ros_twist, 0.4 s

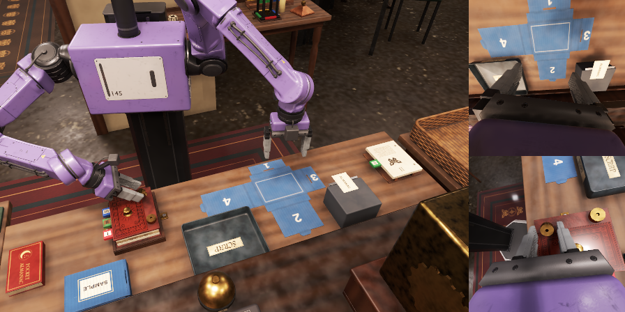R 405 5 85, -18 67 -72, 96 26 0, 40. L 392 437 202, 0 0 -100, 0 100 0, 94. Base. Camera 1093 243 869, -72 5 -69, 7 100 0

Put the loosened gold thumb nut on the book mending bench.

right_twist: {linear: {x: -0.002, y: 0.007, z: -0.006}, angular: {x: 0.00, y: 0.00, z: 0.00}}
right_gripper: {position: 0.040}
left_twist: {linear: {x: 0.000, y: 0.000, z: 0.000}, angular: {x: 0.00, y: 0.00, z: 0.00}}
left_gripper: {position: 0.094}
cmd_vel: {linear: {x: 0.000, y: 0.000}, angular: {z: 0.000}}
